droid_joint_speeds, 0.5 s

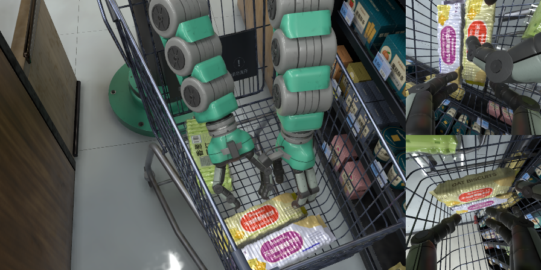R joints -33 29 8 12 -23 0 -55, 897 132 633, 68 24 -69, -17 97 18, 44, tips 0 -31 146, 12 30 146, -12 30 146. L joints 9 29 -6 7 -1 16 19, 889 226 619, 29 1 -96, -92 -27 -28, 56, tips 0 37 146, 12 -36 147, -12 -36 147. Camera 1199 -15 1307, -57 10 -82, 17 99 0

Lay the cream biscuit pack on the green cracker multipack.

[-0.02, 0.01, 0.02, 0.00, 0.00, -0.01, 0.00, 0.65, 0.000, 0.000, 0.000, 0.000, 0.000, 0.000, 0.000, 0.000, 0.000, 0.01, 0.01, -0.01, -0.01, 0.01, 0.01, -0.05, 0.55, 0.000, 0.000, 0.000, 0.000, 0.000, 0.000, 0.000, 0.000, 0.000]
